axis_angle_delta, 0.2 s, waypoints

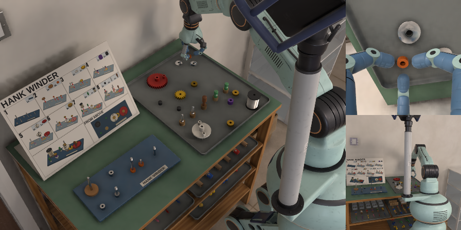R 623 -98 23, 0 0 -100, 64 77 0, 28, tips 0 -22 133, 19 11 132, -19 11 133. Base. Camera -310 821 1162, 49 -43 -76, -66 -75 0

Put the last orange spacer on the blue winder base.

position: 0.3 -0.5 -0.8; gripper: 2.6; index: 0.0 0.0 0.1; middle: 0.1 -0.1 0.0
base: -0.1 0.0 0.0
